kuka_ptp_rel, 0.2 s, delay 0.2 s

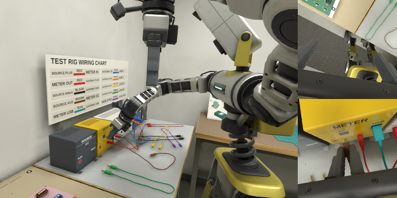R joints 77 31 -95 98 43 -79 91, 542 -133 99, 54 -15 -83, -27 -96 -1, 11. L joints 139 54 -101 106 -54 109 -125, 344 242 423, 0 0 -100, 0 -100 0, 110. Torso joints 481. Base. Camera 329 635 453, 5 -98 -20, -100 -7 6

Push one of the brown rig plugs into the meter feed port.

R: PTP_REL {A1 0.17, A2 -0.07, A3 0.39, A4 -0.92, A5 1.05, A6 0.36, A7 -1.02}
R: GRIP(0.0)
